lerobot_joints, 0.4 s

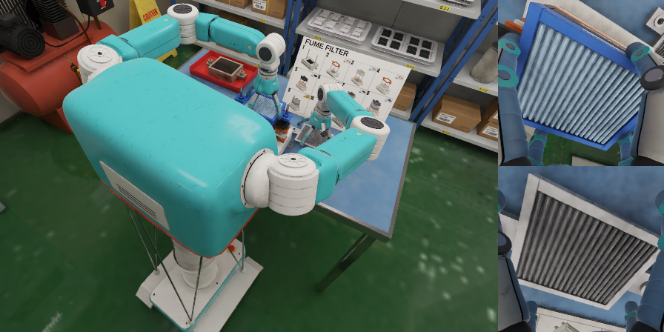R joints 73 31 -79 62 83 -75 -31, 557 -168 22, 0 0 -100, 22 98 0, 126, tips 0 -85 116, 84 0 116, 0 85 116, -84 0 116. L joints 88 25 -72 92 -90 90 75, 416 7 178, 0 0 -100, 99 -16 0, 110, tips 0 62 125, 73 0 122, 0 -61 124, -73 0 122. Torso joints 456. Base. Camera -269 -366 836, 53 31 -79, 58 -81 6
{"right_j1.pos": 73.2, "right_j2.pos": 30.7, "right_j3.pos": -79.0, "right_j4.pos": 62.0, "right_j5.pos": 83.3, "right_j6.pos": -74.8, "right_j7.pos": -31.5, "right_grip.pos": 100, "right_thumb_x.pos": 0.0, "right_thumb_y.pos": -85.0, "right_thumb_z.pos": 115.6, "right_index_x.pos": 84.3, "right_index_y.pos": 0.0, "right_index_z.pos": 115.7, "right_middle_x.pos": 0.0, "right_middle_y.pos": 85.0, "right_middle_z.pos": 115.7, "right_ring_x.pos": -84.5, "right_ring_y.pos": 0.0, "right_ring_z.pos": 115.9, "left_j1.pos": 88.5, "left_j2.pos": 25.1, "left_j3.pos": -72.1, "left_j4.pos": 92.1, "left_j5.pos": -90.1, "left_j6.pos": 90.4, "left_j7.pos": 75.0, "left_grip.pos": 87, "left_thumb_x.pos": 0.0, "left_thumb_y.pos": 62.4, "left_thumb_z.pos": 125.2, "left_index_x.pos": 72.8, "left_index_y.pos": 0.0, "left_index_z.pos": 122.5, "left_middle_x.pos": 0.0, "left_middle_y.pos": -61.0, "left_middle_z.pos": 123.7, "left_ring_x.pos": -73.3, "left_ring_y.pos": 0.0, "left_ring_z.pos": 122.3, "t1.pos": 455.6, "forward.pos": 0.0, "left.pos": 0.0, "turn_left.pos": 0.0}

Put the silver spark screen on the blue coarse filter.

{"right_j1.pos": 72.8, "right_j2.pos": 29.9, "right_j3.pos": -79.1, "right_j4.pos": 60.6, "right_j5.pos": 83.2, "right_j6.pos": -74.3, "right_j7.pos": -34.6, "right_grip.pos": 100, "right_thumb_x.pos": 0.0, "right_thumb_y.pos": -71.2, "right_thumb_z.pos": 123.4, "right_index_x.pos": 68.4, "right_index_y.pos": 0.0, "right_index_z.pos": 123.6, "right_middle_x.pos": 0.0, "right_middle_y.pos": 66.2, "right_middle_z.pos": 123.3, "right_ring_x.pos": -64.5, "right_ring_y.pos": 0.0, "right_ring_z.pos": 123.4, "left_j1.pos": 87.6, "left_j2.pos": 24.6, "left_j3.pos": -72.8, "left_j4.pos": 91.7, "left_j5.pos": -91.0, "left_j6.pos": 89.6, "left_j7.pos": 75.2, "left_grip.pos": 77, "left_thumb_x.pos": 0.0, "left_thumb_y.pos": 61.4, "left_thumb_z.pos": 125.7, "left_index_x.pos": 69.8, "left_index_y.pos": 0.0, "left_index_z.pos": 123.9, "left_middle_x.pos": 0.5, "left_middle_y.pos": -57.6, "left_middle_z.pos": 124.7, "left_ring_x.pos": -70.3, "left_ring_y.pos": 0.0, "left_ring_z.pos": 123.8, "t1.pos": 455.6, "forward.pos": 0.2, "left.pos": 0.0, "turn_left.pos": 0.0}
